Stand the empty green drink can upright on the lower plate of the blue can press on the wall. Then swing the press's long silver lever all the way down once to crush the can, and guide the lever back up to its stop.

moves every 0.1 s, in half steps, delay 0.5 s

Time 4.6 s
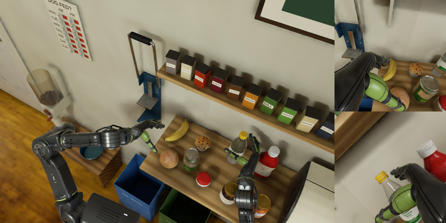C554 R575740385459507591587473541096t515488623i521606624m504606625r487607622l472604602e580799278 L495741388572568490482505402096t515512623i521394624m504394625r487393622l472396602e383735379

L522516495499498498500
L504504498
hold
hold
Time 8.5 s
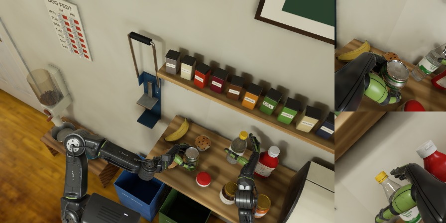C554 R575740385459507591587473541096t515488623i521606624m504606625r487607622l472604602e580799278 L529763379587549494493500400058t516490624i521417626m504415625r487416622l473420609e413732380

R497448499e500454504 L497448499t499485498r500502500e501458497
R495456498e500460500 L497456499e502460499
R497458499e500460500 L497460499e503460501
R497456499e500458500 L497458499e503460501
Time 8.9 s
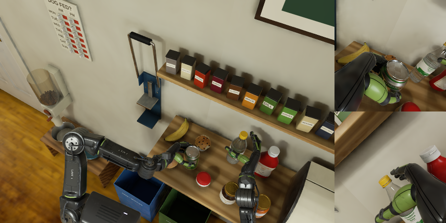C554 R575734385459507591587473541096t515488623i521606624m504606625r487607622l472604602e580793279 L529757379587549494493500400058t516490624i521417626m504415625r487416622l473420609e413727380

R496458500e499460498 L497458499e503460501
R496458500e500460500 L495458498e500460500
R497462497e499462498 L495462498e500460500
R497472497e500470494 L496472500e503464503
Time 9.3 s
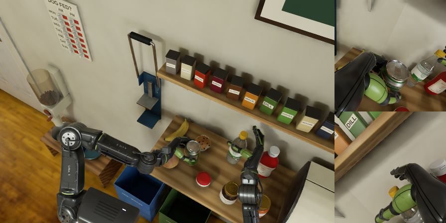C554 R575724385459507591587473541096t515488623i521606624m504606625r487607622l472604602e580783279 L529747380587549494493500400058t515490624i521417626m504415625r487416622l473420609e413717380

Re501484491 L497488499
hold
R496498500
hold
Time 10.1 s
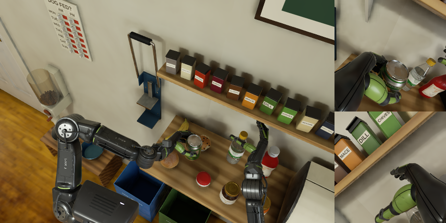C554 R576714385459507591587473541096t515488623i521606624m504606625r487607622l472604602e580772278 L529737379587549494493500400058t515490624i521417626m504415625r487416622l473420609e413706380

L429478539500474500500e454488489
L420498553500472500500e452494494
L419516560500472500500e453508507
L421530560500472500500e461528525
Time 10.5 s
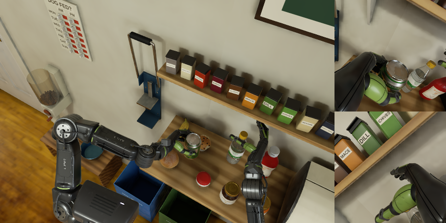C554 R576714385459507591587473541096t515488623i521606624m504606625r487607622l472604602e580772278 L525733381587549498498500400058t515490624i521417626m504415625r487416622l473420609e410705379

L422536557500472500500
L425542553500472500500
L425548549500474500500
L430556549500480500500e465546534
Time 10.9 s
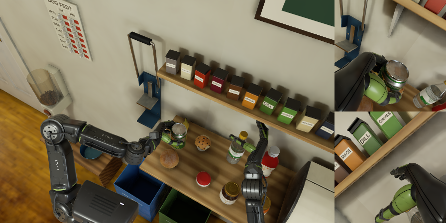C554 R575714385459507591587473541096t515488623i521606624m504606625r487607622l472604602e580772278 L509732392586549516518500402058t515489624i521417626m504415625r487416622l473420609e399704378

L435562551500486500500e461560541
L439566556500490500500e457574542
L444566558500494500500e452586540
L444566558500496500500e447588529
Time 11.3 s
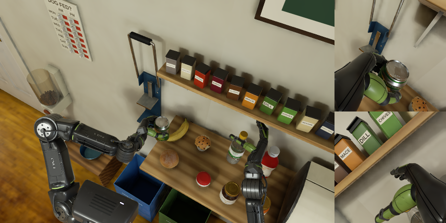C554 R575714385459507591587473541096t515488623i521606624m504606625r487607622l472604602e580772278 L493742406581549533538500408058t515489624i521417626m504415625r487416622l473420609e391711383

L446568558500496500500e448580516
L446568558e444580506
L449566559e445576497
L451564558e450558489
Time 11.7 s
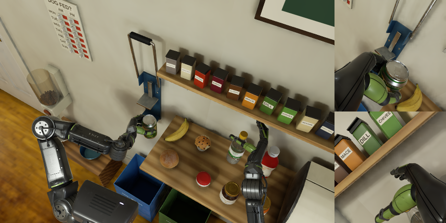C554 R575714385459507591587473541096t515488623i521606624m504606625r487607622l472604602e580772278 L480757418578549539545500411058t515489624i521417626m504415625r487416622l473420609e381727393

L454562554
L460550543
L470538532500498500500
L485518515
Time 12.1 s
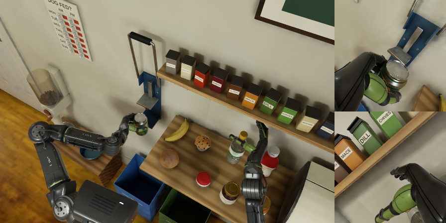C554 R575714385459507591587473541096t515488623i521606624m504606625r487607622l472604602e580772278 L468772432577549541547500412058t515489624i521417626m504415625r487416622l473420609e368745394

L494504502
hold
hold
hold
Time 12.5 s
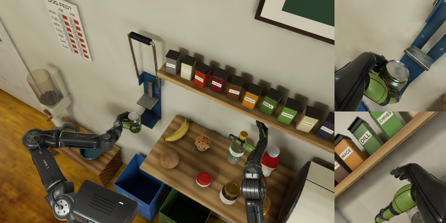C554 R575714385459507591587473541096t515488623i521606624m504606625r487607622l472604602e580772278 L460784442577549541547500412058t515489624i521417626m504415625r487416622l473420609e360753391

hold
L501496497
Lt501485499i499508499m501505500r501503500
hold
hold
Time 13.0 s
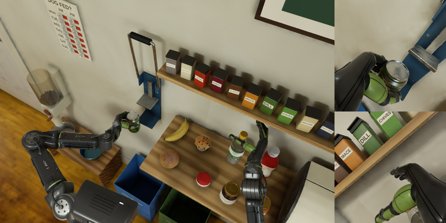C554 R575714385459507591587473541096t515488623i521606624m504606625r487607622l472604602e580772278 L459785443577549541547500412058t515489624i521417626m504415625r487416622l473420609e360754391

L513496514
L528496531
L538498543
L542498547e542508528
L540496548
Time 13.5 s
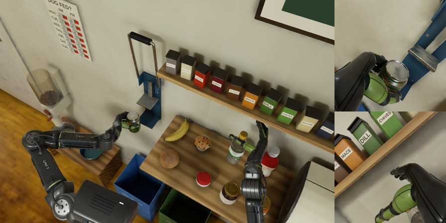C554 R575714385459507591587473541096t515488623i521606624m504606625r487607622l472604602e580772278 L460784442577549541547500412058t515490624i521417625m504415625r488416622l473420609e360753391

L539498546
L534500540
L527508532
L515512520
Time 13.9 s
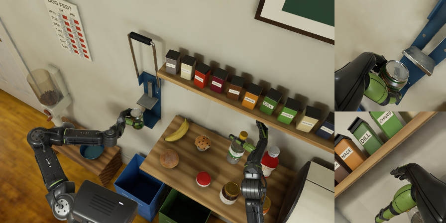C554 R575714385459507591587473541096t515488623i521606624m504606625r487607622l472604602e580772278 L466784450577549541547500412058t515490624i521417625m505415625r488416622l473420609e369753397

L506512508
L501506502
hold
L497498499
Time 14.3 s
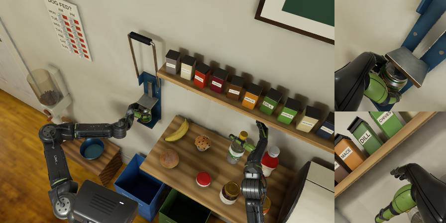C554 R575714385459507591587473541096t515488623i521606624m504606625r487607622l472604602e580772278 L475785460577549541547500412058t515490624i521417625m505415625r488416622l473420609e378754401

hold
hold
hold
hold
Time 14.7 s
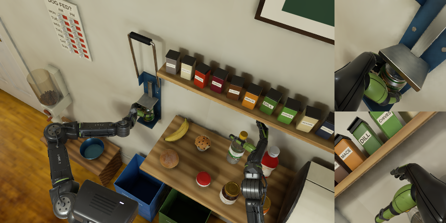C554 R575714385459507591587473541096t515488623i521606624m504606625r487607622l472604602e580772278 L477787462577549541547500412058t515490624i521417625m505415625r488416622l473420609e379755402

L497498499
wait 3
L499500498
L499504498e503514503
L497506499e496520502
L497508497e501516502
L499498498e500496500
L499496498
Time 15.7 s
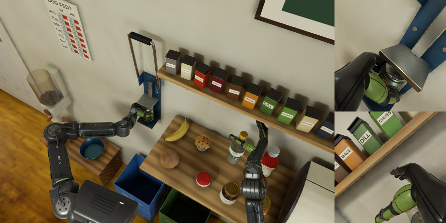C554 R575714385459507591587473541096t515488623i521606624m504606625r487607622l472604602e580772278 L477788463577549541547500412058t515490624i521417625m505415625r488416622l473420609e379755402

hold
hold
hold
Lt498485499m499505499
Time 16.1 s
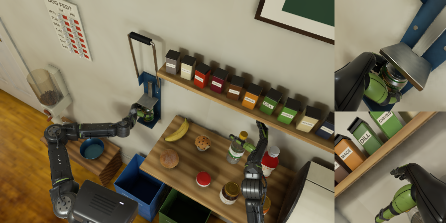C554 R575714385459507591587473541096t515488623i521606624m504606625r487607622l472604602e580772278 L477789462577548541547500412058t516490624i521417625m505416625r488416622l473420609e379757402

Lt499490500i500505500m500503500r500501500
L497498499t500498500i500501500m500501500
Lt501501500i500498500m501498500r500498500l500498500
Lt501503500i500496500m500496500r500496500l500496500
Lt500506500i500493500m500493500r500493500l500492500
Lt499513500i500488500m500488500r500489500l500487498
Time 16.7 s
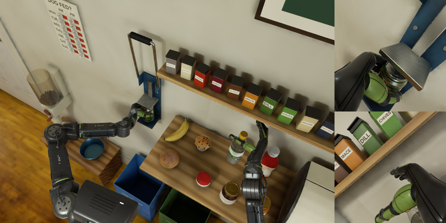C554 R575714385459507591587473541096t515488623i521606624m504606625r487607622l472604602e580772278 L477788462577549541547500412058t516490624i521417625m504416625r488416622l473420609e379757402

Lt499510500i500491500m500492500
Lt499505500
L493498494l500497499
L479498487
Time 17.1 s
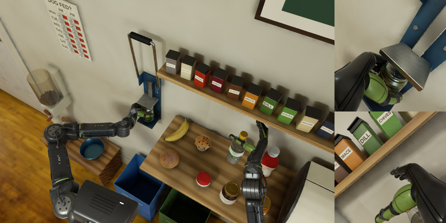C554 R575714385459507591587473541096t515488623i521606624m504606625r487607622l472604602e580772278 L477788463577549541547500412066t516493624i521413625m505412626r488413622l473415609e379757402

L460498478
L441496468
L429494461503500501500
L430484458503502503500
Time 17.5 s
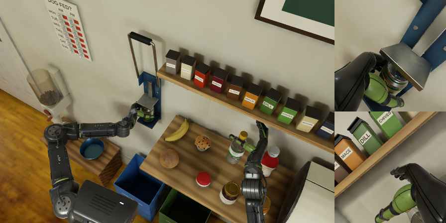C554 R575714385459507591587473541096t515488623i521606624m504606625r487607622l472604602e580772278 L476788462577549541547500412084t515503625i521404626m505404626r488404622l473405607e378757402

L443468459507502506500
L466444465514502512500e465488474
L486424471520504517500t500493500i500508500m499508500r500507500l500507503e485474485
L498408475524506520500t500489500i500511500m499511500r500511500l500511503
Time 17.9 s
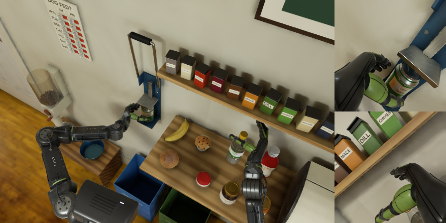C554 R575714385459507591587473541096t515488623i521606624m504606625r487607622l472604602e580772278 L465788456577549542548501412083t515503625i521404626m505404626r488404622l473404606e366759396

L503400477525506522500t500489500i500511500m500512500r499511500l500511502
L507398480525506522500t500490500i500504500m500506500r499509500l500504500
L508398483527506523500t500497500i500505500m500505500r500505500
L510396487527504523500t500498500i500504500m500504500r500503500l500501499e517462504
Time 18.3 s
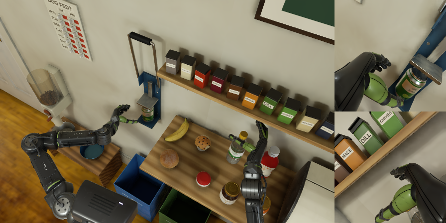C554 R575714385459507591587473541096t515488623i521606624m504606625r487607622l472604602e580772278 L456777449574550545545513412081t515501625i521406626m504405626r488405622l473405607e358757390

L512396486526504521500t500501500i500500499m500501500l500502500e516458502
L512398488526506521500t500495500i500502500m500502500e517460499
L511398489526506521500t500501500i500501500m500501500e519462499
L512400488526506521500t500495499i500504500m500502499e519462499
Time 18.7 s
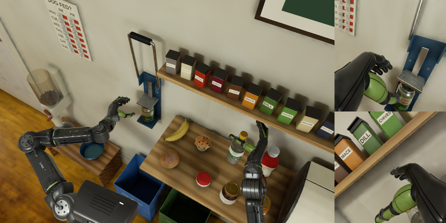C554 R575714385459507591587473541096t515488623i521606624m504606625r487607622l472604602e580772278 L457755445567553552536538415058t515489625i521416626m504416626r487418622l473415609e359751390

L512398488526506521500t500500499i500501500m500501500e518462497
L511398489526506521500t500499500e519462494
L511400489527506523500i500499500e519462494
L511400489527504523500e521460493
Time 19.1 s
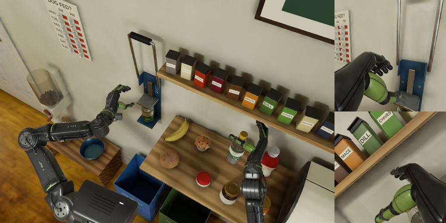C554 R575714385459507591587473541096t515488623i521606624m504606625r487607622l472604602e580772278 L459733443560553560525559423053t515487625i521419625m504419626r487419622l473417609e362742390

L511398489526504521500e520460491
L512400488526506521500e521462489
L511400489526506521500e523462488
L509400492526506520500e525462487
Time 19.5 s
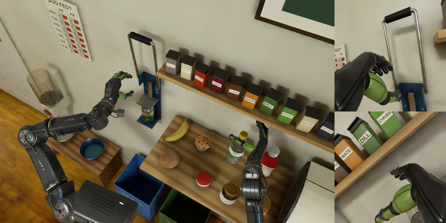C554 R575714385459507591587473541096t515488623i521606624m504606625r487607622l472604602e580772278 L462711442554550568509577436051t515487624i521420625m504420626r487419622l473417609e366733388

L512400497525506518500e530462489
L513406505519504514500e537462491
L514414512513502510500e542464491
L513434516509500505500e541470494
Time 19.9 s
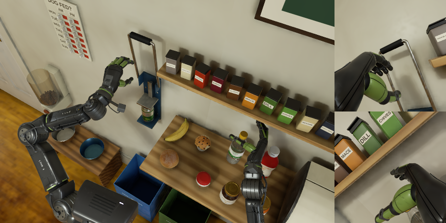C554 R575714385459507591587473541096t515488623i521606624m504606625r487607622l472604602e580772278 L465689440549545575493588453052t515487625i521420625m504420626r487419622l473417609e371724386

L511454515
L504476509502500499500
hold
hold
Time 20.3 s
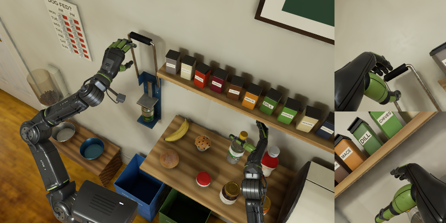C554 R575714385459507591587473541096t515488623i521606624m504606625r487607622l472604602e580772278 L469668442546539579481592466052t515487625i521420625m504420626r487419622l473417609e379715383

hold
hold
L506510515
L516522532
